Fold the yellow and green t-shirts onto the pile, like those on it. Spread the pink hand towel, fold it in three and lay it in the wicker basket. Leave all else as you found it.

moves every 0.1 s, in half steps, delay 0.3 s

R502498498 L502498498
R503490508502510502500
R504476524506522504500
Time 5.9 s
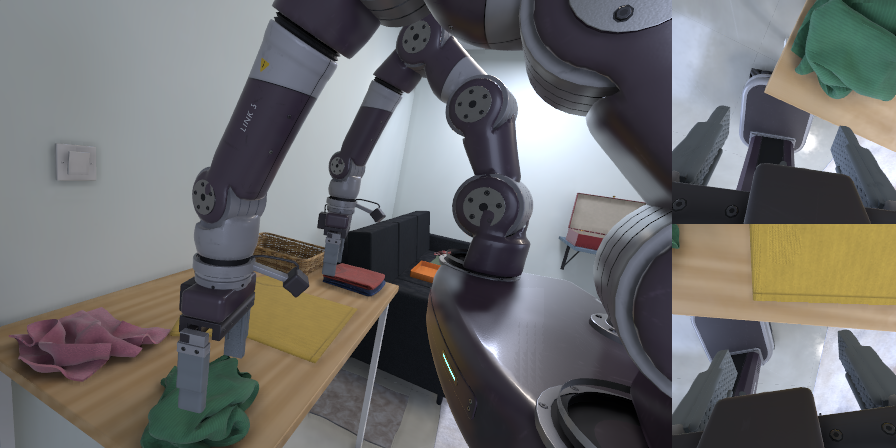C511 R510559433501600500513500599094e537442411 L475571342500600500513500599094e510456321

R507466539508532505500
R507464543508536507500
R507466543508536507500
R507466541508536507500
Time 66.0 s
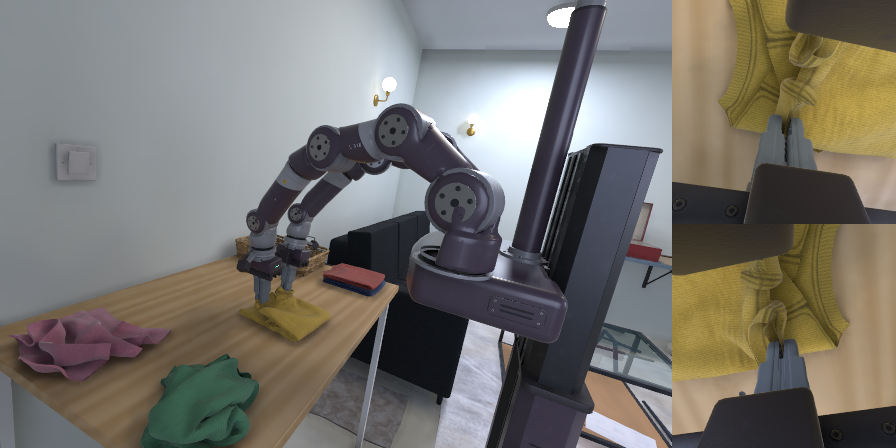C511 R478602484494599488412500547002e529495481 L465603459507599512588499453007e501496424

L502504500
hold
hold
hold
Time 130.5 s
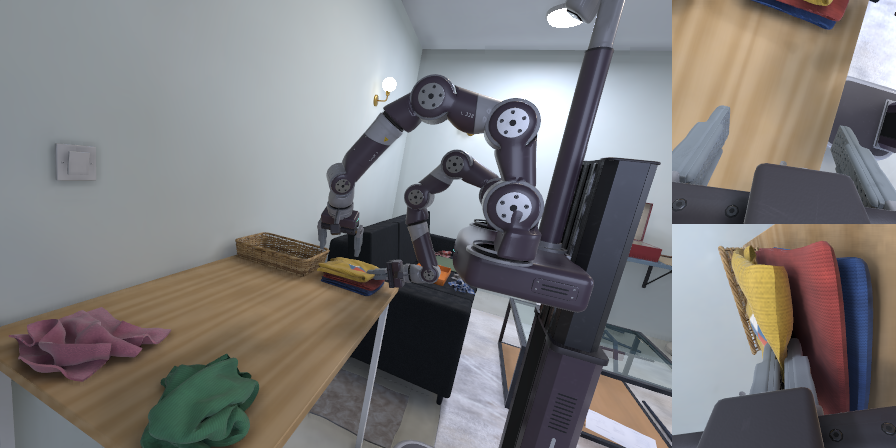C511 R547601548413530539528595488008e583519538 L514562479513589544596500471094e556458438

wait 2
R502496506
R504490506
R510488503500498500500
R520494499
R526500496
R530504494
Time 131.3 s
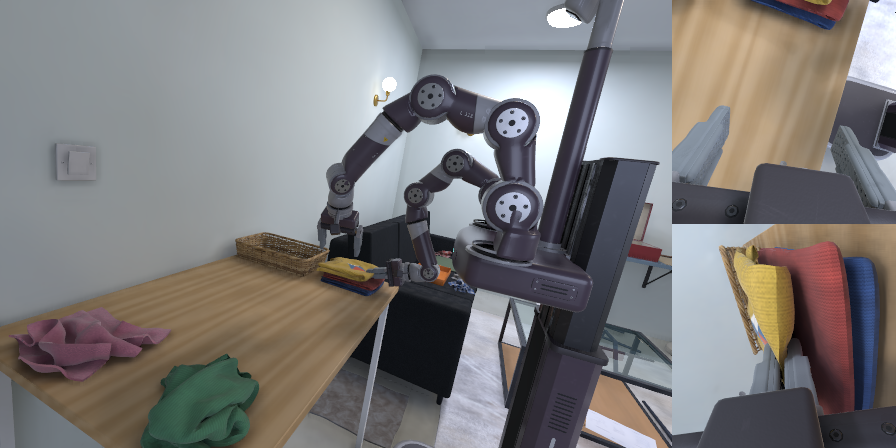C511 R547599549413531538528595487008e584517538 L514562479513589544596500471094e556458438

R529506494
R524506498
R516506501
hold
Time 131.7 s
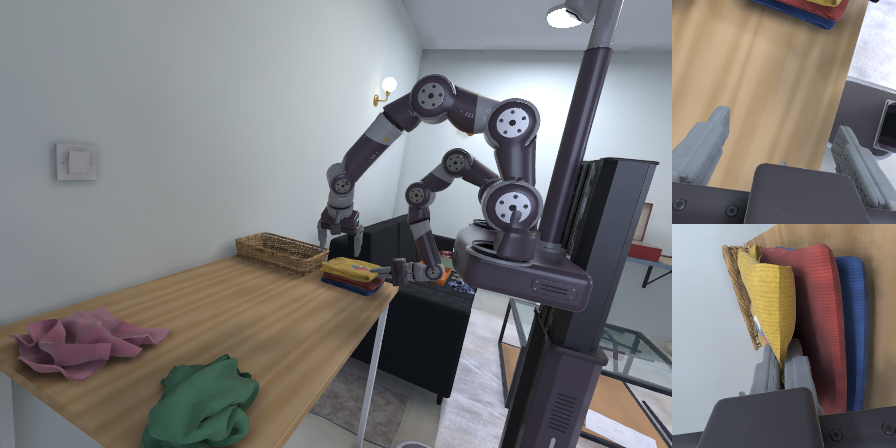C511 R552599547413531538528595487008e586518539 L514562479513589544596500471094e556458438

hold
hold
hold
hold
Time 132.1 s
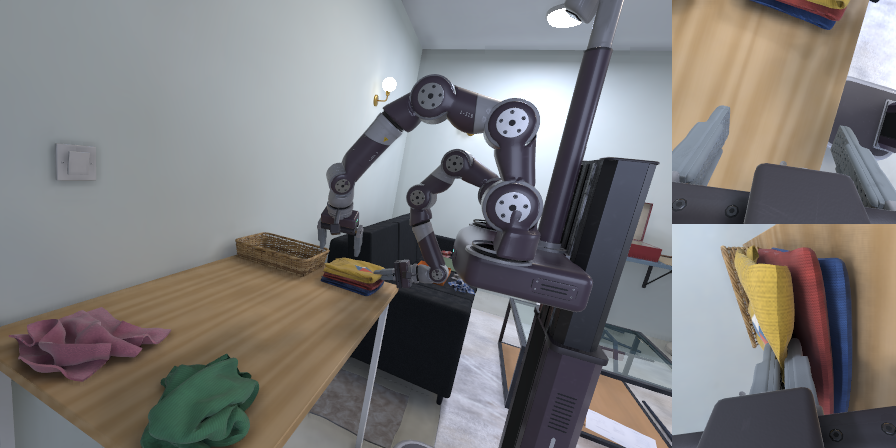C511 R554599546413531538528595487008e586519539 L514562479513589544596500471094e556458438

R506504506
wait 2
R506498504500500500528
R506490504
R508496503
R506496506
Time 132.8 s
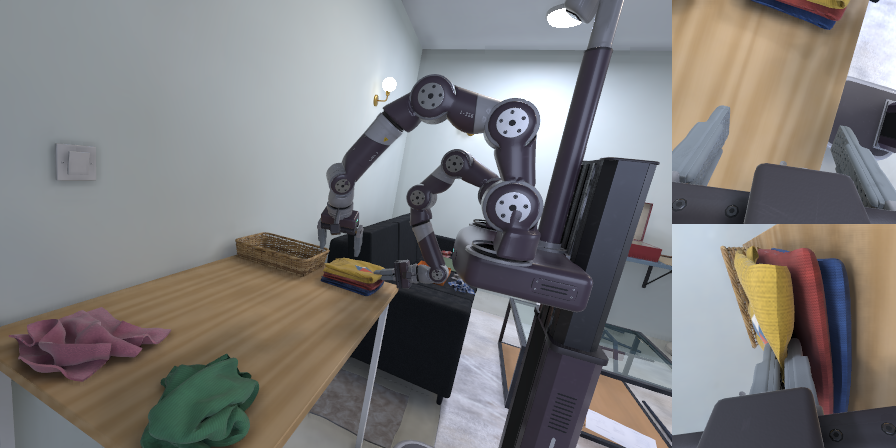C511 R554599546413530538528595488010e587519540 L514562479513589544596500471094e556458438

R510496505500500496500
R516498501498500496500
R524502498498500496500
R532504496498500496500
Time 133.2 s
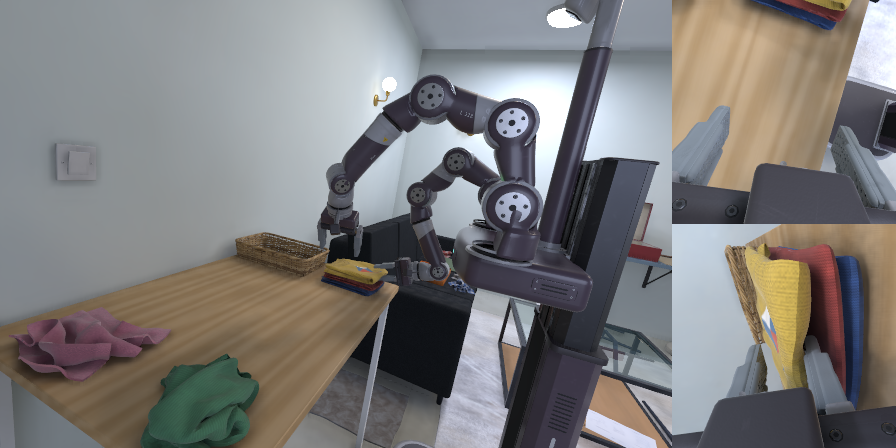C511 R554597546413531538529595488036e586516539 L514562479513589544596500471094e556458438

R534506496498500496500
R534508496498498494500
R532508496498498494500
R528508498496500494500
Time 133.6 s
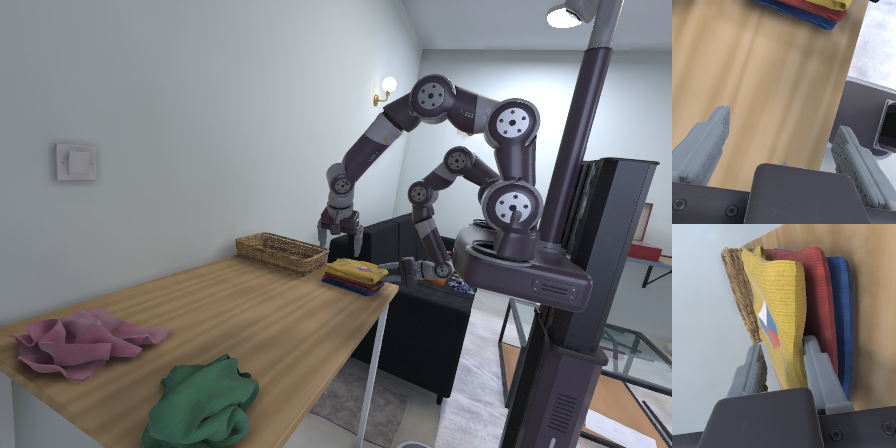C511 R559596544414534538531594486036e588516540 L514562479513589544596500471094e556458438

R520508501
hold
hold
hold
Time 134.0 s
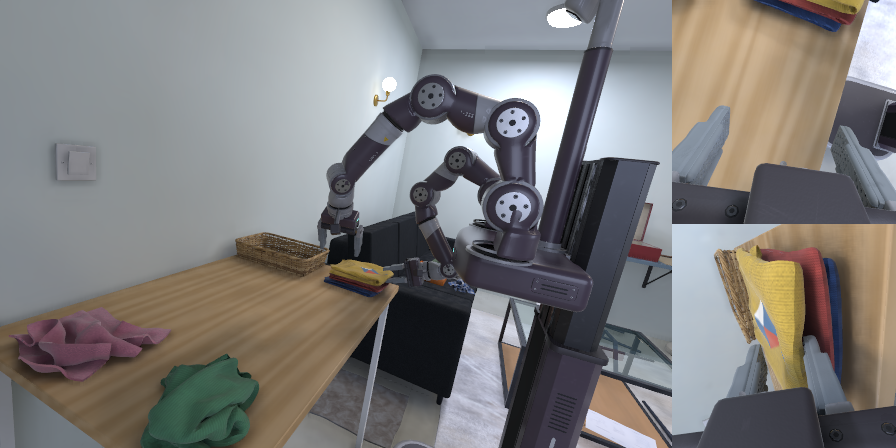C511 R563597542415537538534593485036e590516541 L514562479513589544596500471094e556458438

hold
hold
R507496509
R507490509
R507492509
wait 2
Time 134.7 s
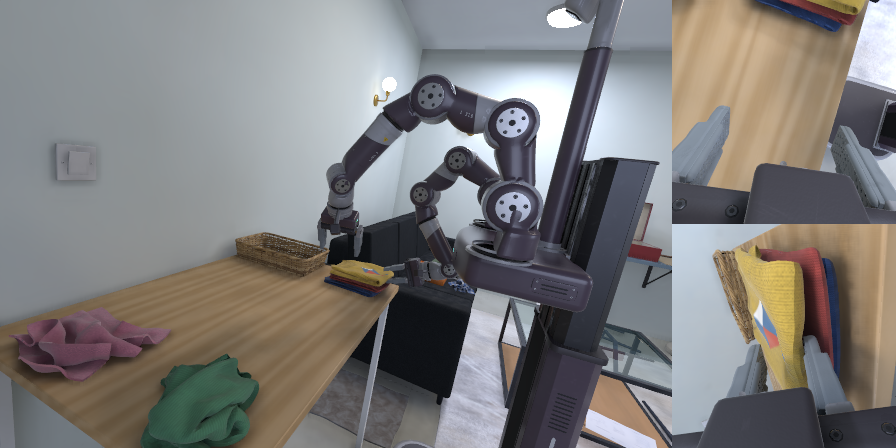C511 R563596542415538537534593485036e590515542 L514562479513589544596500471094e556458438

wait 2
B499500500
B491499500
B475498499
B460496499
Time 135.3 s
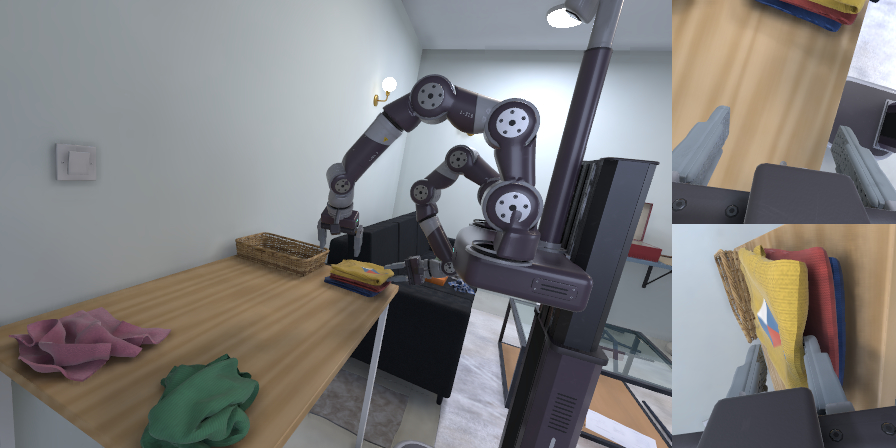C511 R563595542415538537534593485036e590515542 L514562479513589544596500471094e556458438

B451494501
B452493502
B463495500
B479499497
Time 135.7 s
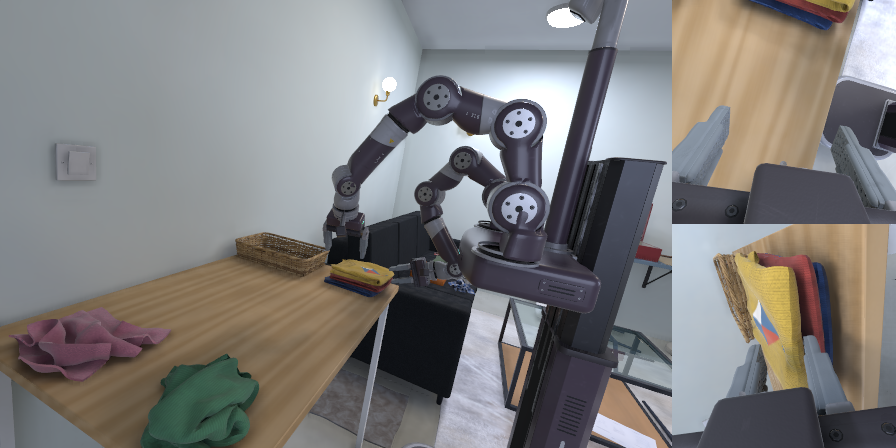C511 R573596540416538538535592484036e603515537 L524562477514589543596500471094e570457433

hold
hold
R496514524
hold
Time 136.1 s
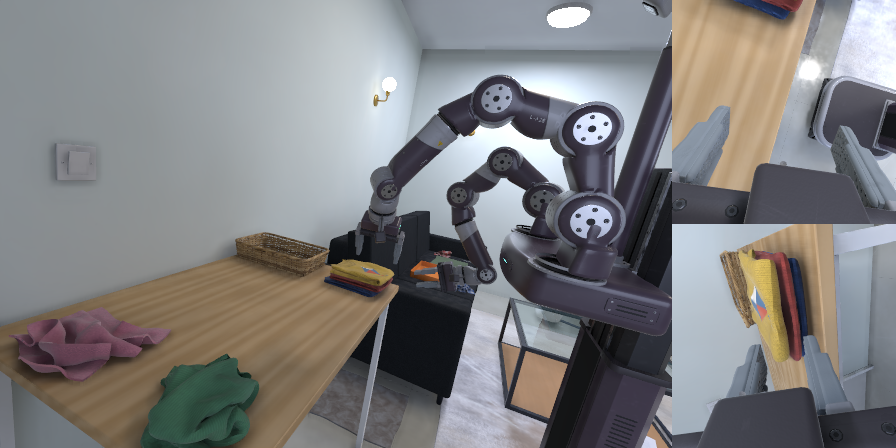C511 R589593532415536538533593486036e615515538 L540560469512589545596502471094e577460434

R516500503
hold
hold
hold
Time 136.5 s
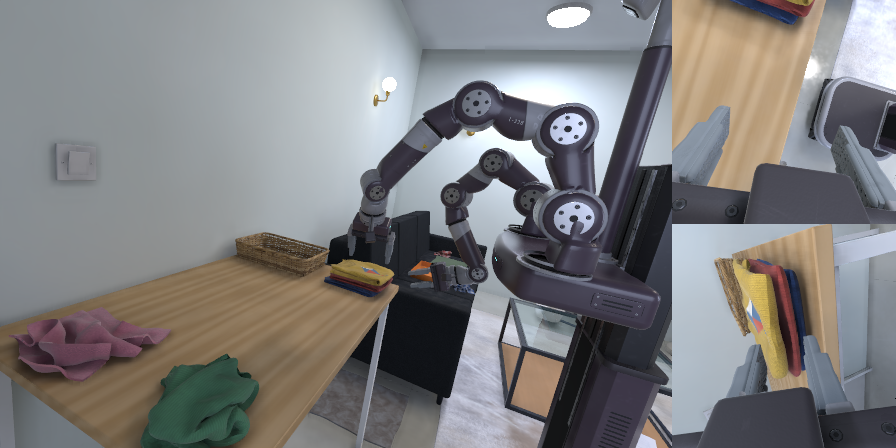C511 R585595536415538538534593485036e614515539 L536562473513589544596500471094e577460434

hold
hold
R481506515498498500524 L506498500
R451510518498496500500
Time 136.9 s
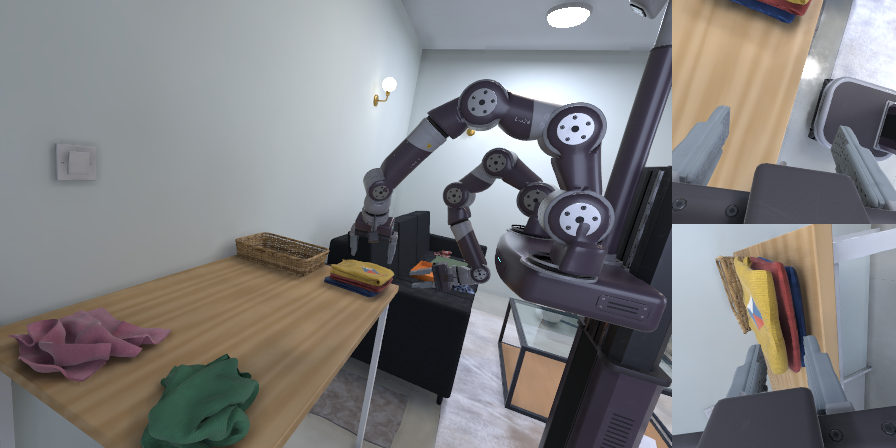C511 R586595536415537538534593485036e614515539 L536562473513589544596500471094e577460434

R434516523 L502502504500500500500
R434518525
R440514524 L502502502
R450508522
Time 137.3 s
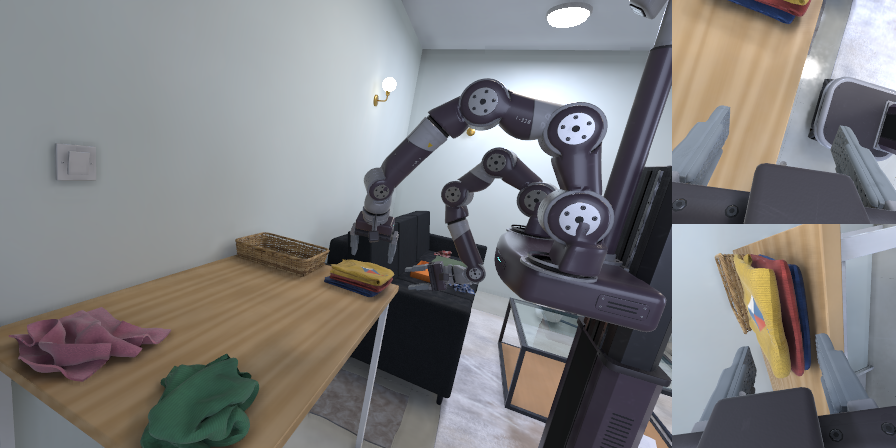C511 R579596537415537536534593486060e609513536 L537561472513589544596501471094e577460434

R460504521
R468504520
R475504516500498500500
R479504515
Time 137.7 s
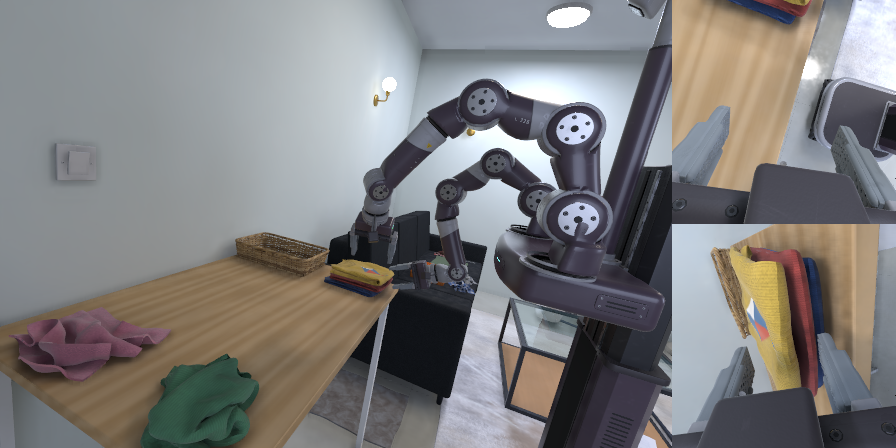C511 R566598541415537536534593485060e605512533 L537561472513589544596501471094e577460434

R483502513
R487502511
R493504508
hold
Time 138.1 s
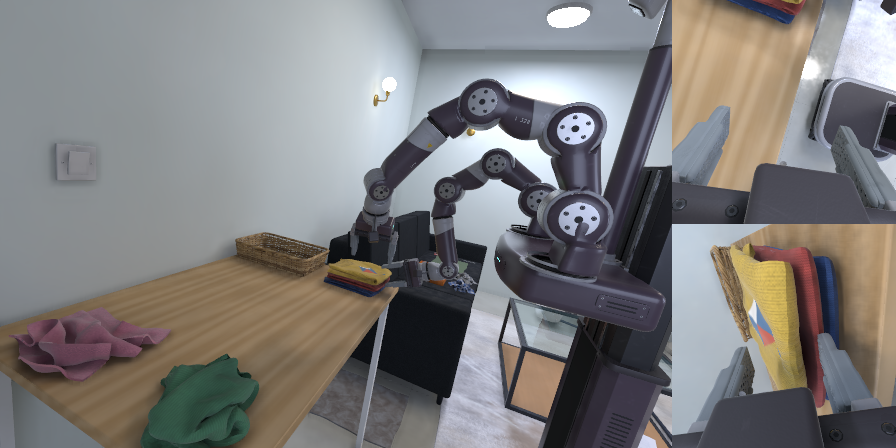C511 R561598543414537536535593486060e603511533 L537561472513589544596501471094e577460434

hold
hold
hold
hold
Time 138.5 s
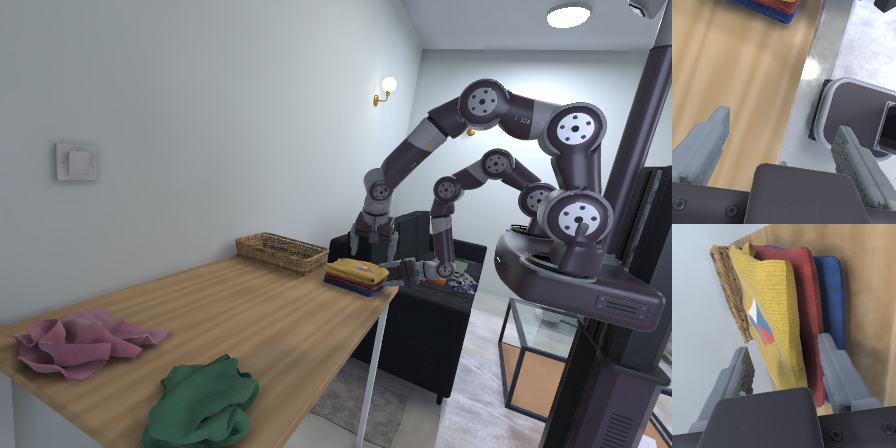C511 R560598544414538535535593486060e603511533 L537561472513589544596501471094e577460434

R500502506
hold
R500504506
hold
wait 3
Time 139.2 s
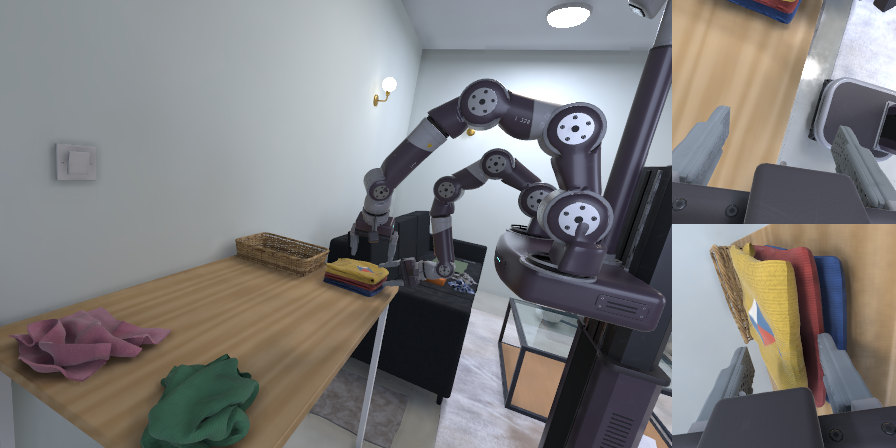C511 R559598544414538535535593486060e603511533 L537561472513589544596501471094e577460434

Re463490461
Re450492466
Re444494468
Re446494466
Re448494464
Re451496462
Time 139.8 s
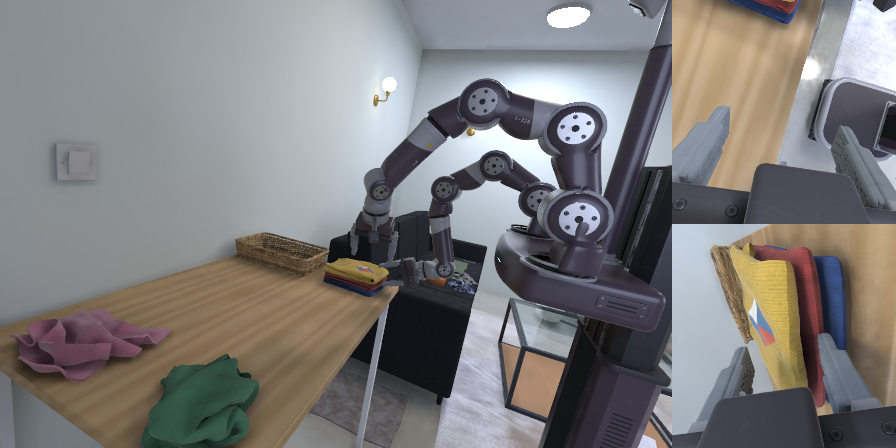C511 R559598544414538536535593486060e601511534 L537561472513589544596501471094e577460434

Re451496460 Le486506473
R508502503500500500534
R529500494500502500500 L504502498498496500500
R549498487500502498500 L506502496496492500500
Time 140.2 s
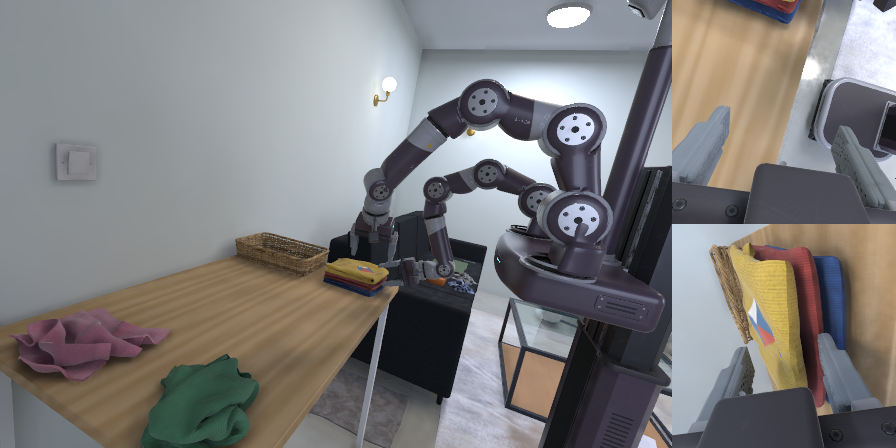C511 R559598544414538536535593486060e594513538 L537561472513589544596501471094e577460434

R561490482499500490500 L508502495496490500500
R561480484499496480500 L508502495496490500500
R551466490500494470500 L506504494496490500500
R534462494502492466500e466396443 L504502496496490500500e488504473
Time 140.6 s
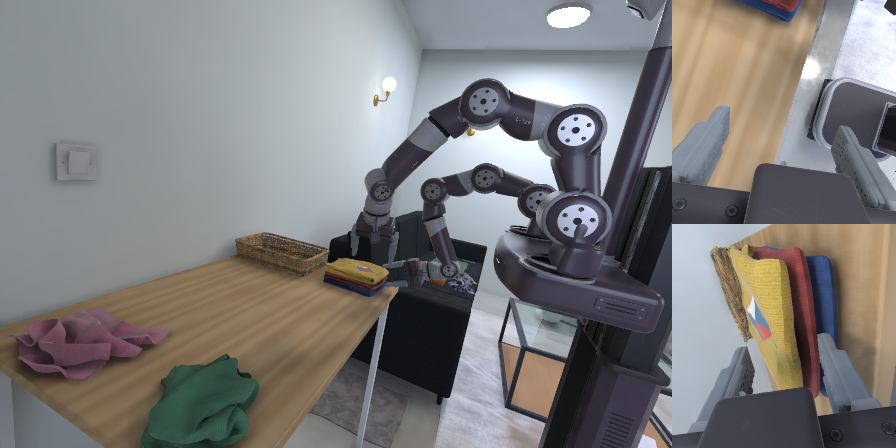C511 R564597541415538536535592485060e594514538 L537561472512589544596500474094e578459434

R520474499504490472500 L506502496498492498500
R510488503506490478500 L506502494498492500500
R506494504505490482500 L506504494496490500500
R506492504505490482500 L506502496496490500500
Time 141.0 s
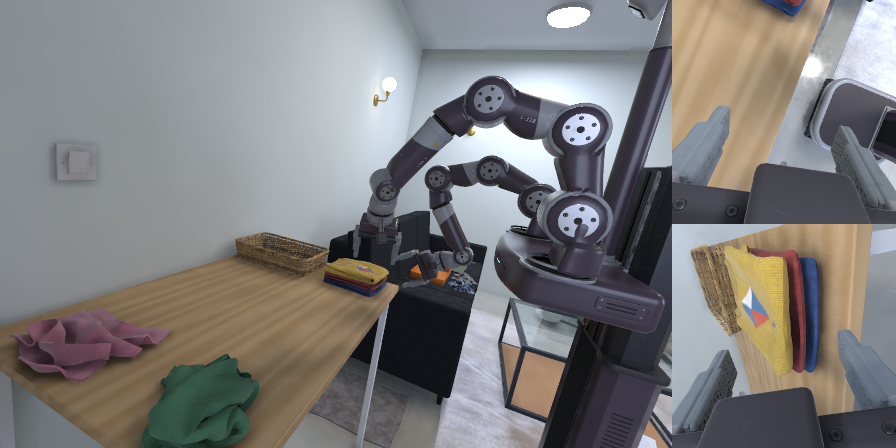C511 R575589537423555533554583488094e596497540 L539561470509590542598499482094e580458433

R506494504505490482500 L508502497496492498500
R504494504505490482500 L506502494496492500500
R504494504503490482500 L506502494496490500500
R506494502503490482500 L506502496496490500500
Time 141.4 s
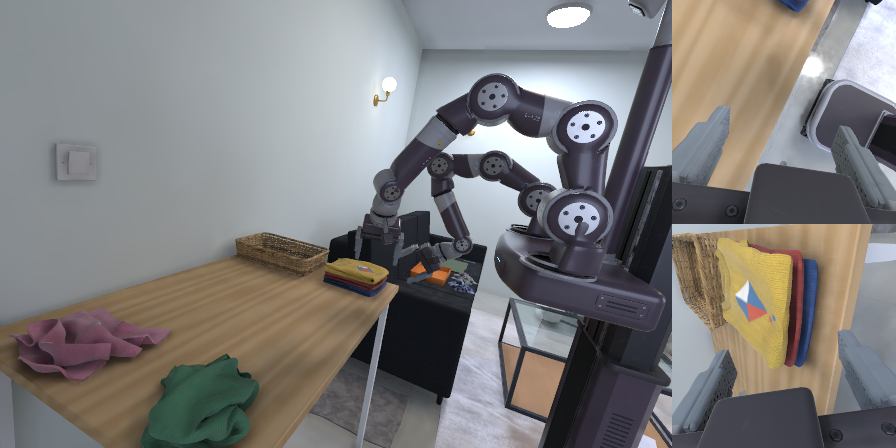C511 R576587537429563530565576496094e596489539 L540562469506591541599498488094e581457432

R506492504503488482500 L508504497496490498500
R506494504503488482500 L508504495496492498500
R504494504503488482500 L506502494496492500500
R506494502503488482500 L506502494496490500500
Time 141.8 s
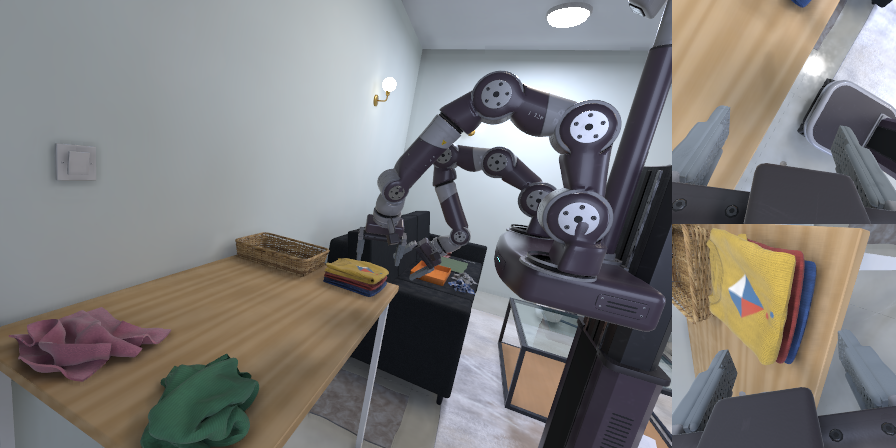C511 R576585536435571527574567504094e598480538 L541562467504592540600498495094e583456432

R506492502503488484500 L506502496496490500500
R506492502503488484500 L506502496496492500500
R504492504503488484500 L506502496496492500500
R504494504503488482500 L508502495496490498500
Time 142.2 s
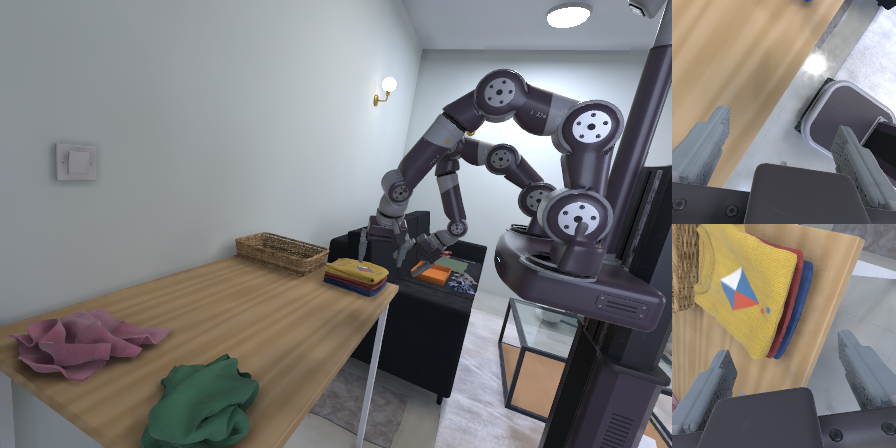C511 R577583536442577524581557512094e600472536 L542562465502593538600497502094e584454432

R504494504503488482500 L508502495496490498500
R506494502501488484500 L506502496496492500500
R504492504501486484500 L506502496496492500500
R504492504501486484500 L506502496496492500500
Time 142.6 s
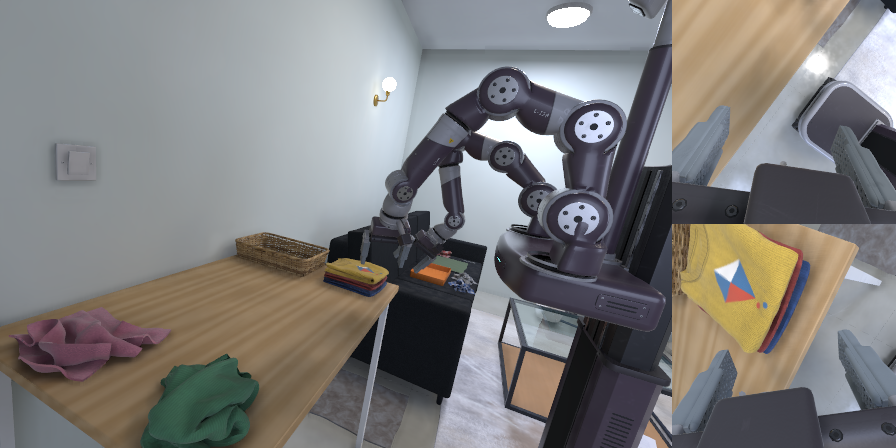C511 R578580536449583521586547521094e602465534 L543563464501593536600496509094e585453431

R504492504501486484500 L506502496496490500500
R506494502501486484500 L506502496498490500500
R504494504501486484500 L506502494498490498500
R504492504501486486500 L506502494496492498500
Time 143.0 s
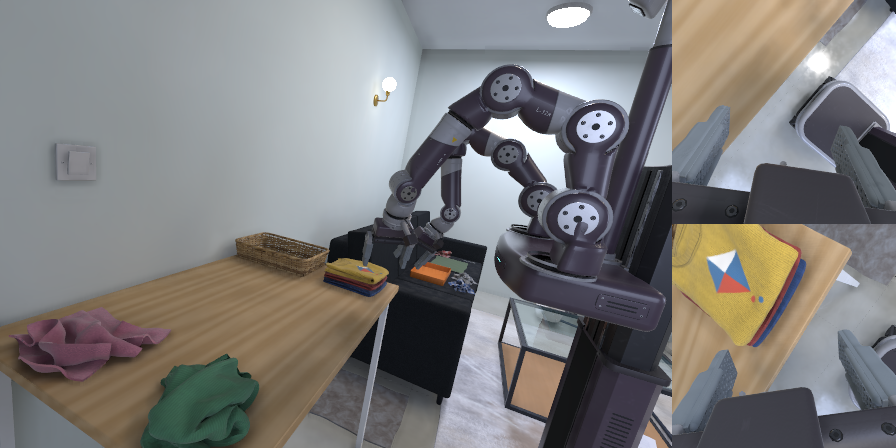C511 R578578535457588518588537530094e605460532 L544563462498594534599496515094e586452431

R504492504499486486500 L506502496496492500500
R504494506499484486500 L506502496496490500500
R504494506501480484500 L508502497496490498500
R504492504503474484500 L506500496496490498500
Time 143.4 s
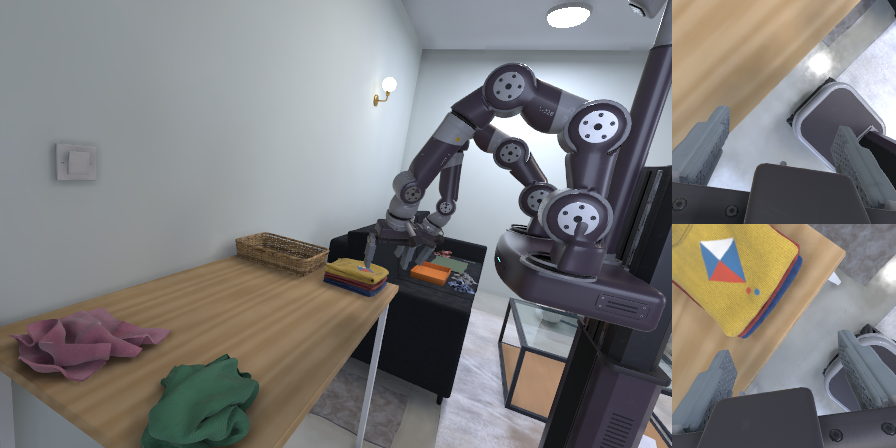C511 R579576535465593514588527539094e607455530 L545563461497595532598496521094e587452431

R502490502503468484500 L506502494496492500500
R504490506501470486500 L506502494496492500500
R505484520499474486500 L506502496496490500500
R514490529497482488500 L506500498496492498500
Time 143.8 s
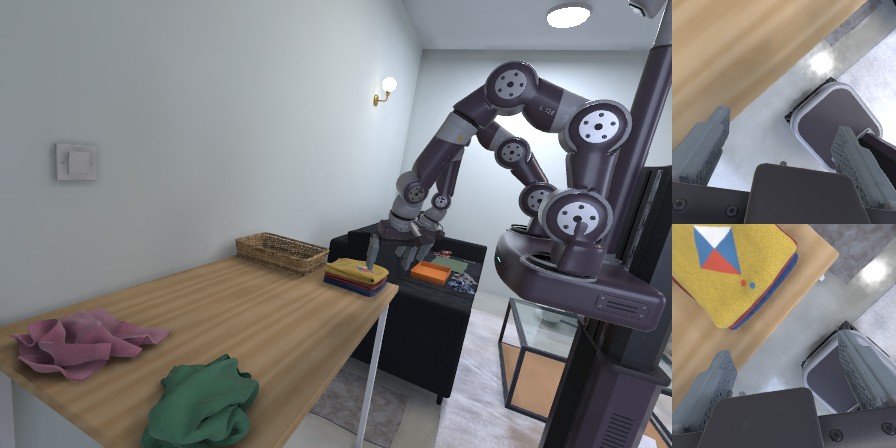C511 R580574535474596512586517548094e608452528 L546563459495595530596496528094e588451431

R524516496497476486500 L506500498496494498500
R526518498495486488500 L506500498496494500500
R501484520490490493500 L506502498496492500500
R496476522491476491500 L506500498496492500500
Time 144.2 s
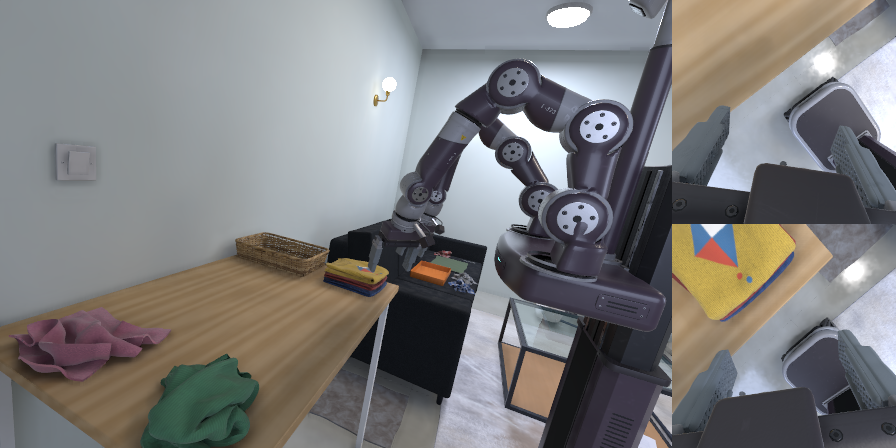C511 R581573534483598510583509555094e608452526 L548564458494596528594496534094e588450431

R513492519495468490500 L506500496496492498500
R515500509497464488500 L506500498496492498500
R506494502493474487500 L504500496496490498500
R506492500493480487500 L506500496496490500500
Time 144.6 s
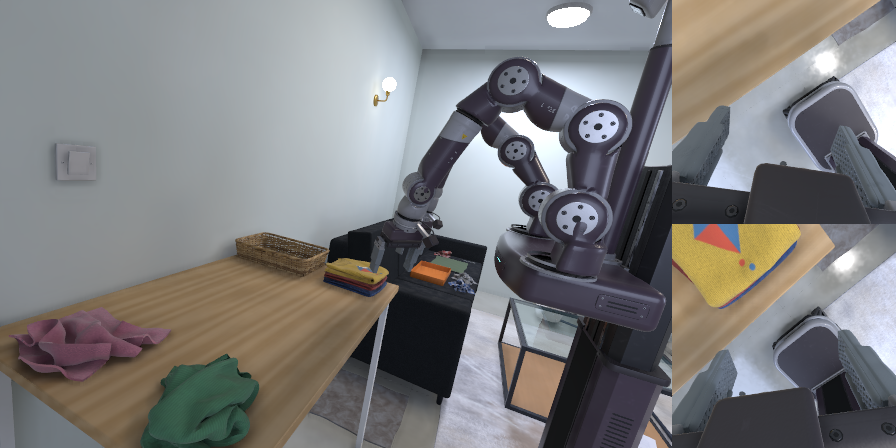C511 R580570534491599505579504561094e610450526 L549564456493596526592496539094e589449431

R504492498495480490500 L506500496496490500500
R500496498496474498500 L506500498496492500500
R496502496498464504500 L506500496496492498500
R496506494500460506500 L506498496496490498500
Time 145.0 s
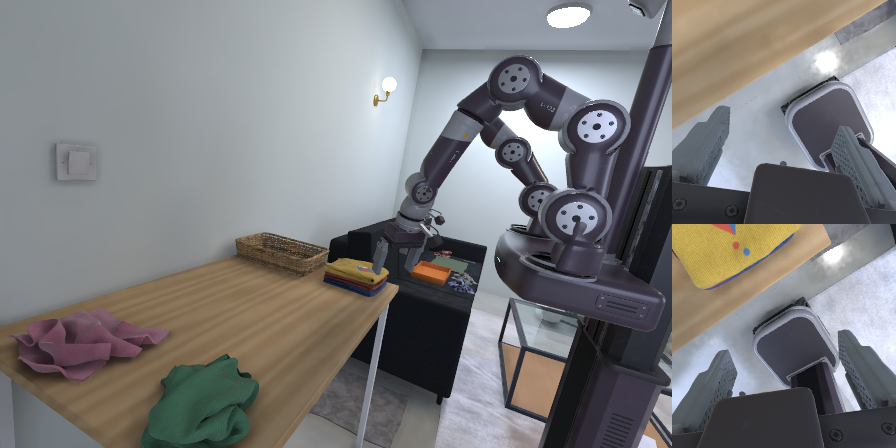C511 R581568534499600501571500571094e610449526 L550564455492597524589496545094e589448432

R494504494502458506500 L506498496496490500500
R496504494502456506500 L506500498496490500500
R496504494500454506500 L506500498496492498500
R498506494500452506500 L506498498496492498500
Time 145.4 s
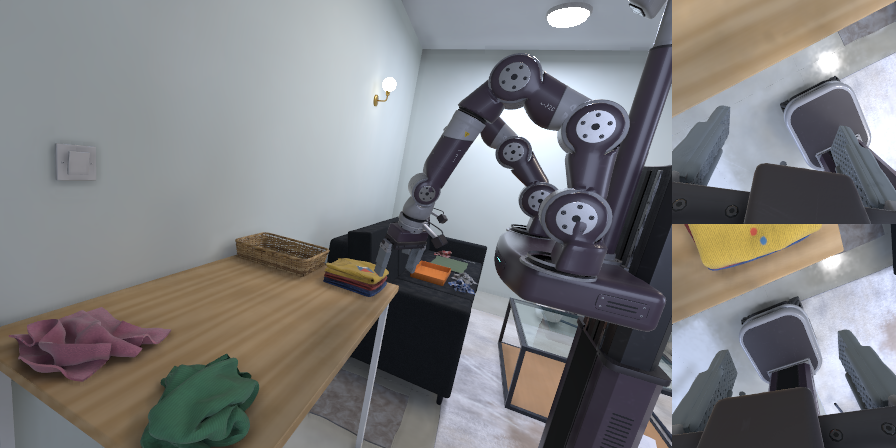C511 R580568532497600500552501586094e610449525 L551564453491597522586496551094e589447432

R498506494500450506500 L506498496496490500500
R501508492501450508500 L508500497494490500500
R503508492501452508500 L506498498494490498500
R505510492500454506500 L506498498496490498500
